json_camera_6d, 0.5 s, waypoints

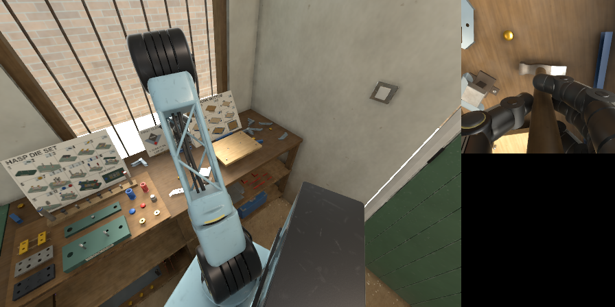R -262 -61 1003, 3 75 66, -39 -60 70, 19, tips 0 -16 176, 30 2 173, 0 25 180, -30 2 173. Base. Head -61 42. Camera 817, 0 -74 -67
{"arm": {"position": [-0.262, -0.061, 1.003], "rotation": [-0.921, 0.276, -0.276, -0.389, -0.601, 0.698], "gripper": 0.019, "thumb": [0.000, -0.016, 0.176], "index": [0.030, 0.002, 0.173], "middle": [0.000, 0.025, 0.180], "ring": [-0.030, 0.002, 0.173]}, "base": [0.000, 0.000, 0.000], "head": [-1.069, 0.738]}

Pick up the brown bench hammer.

{"arm": {"position": [-0.262, -0.057, 1.006], "rotation": [-0.921, 0.276, -0.276, -0.389, -0.599, 0.700], "gripper": 0.022, "thumb": [0.000, -0.019, 0.176], "index": [0.030, 0.004, 0.173], "middle": [0.000, 0.027, 0.180], "ring": [-0.030, 0.004, 0.173]}, "base": [0.000, 0.000, 0.000], "head": [-1.069, 0.738]}
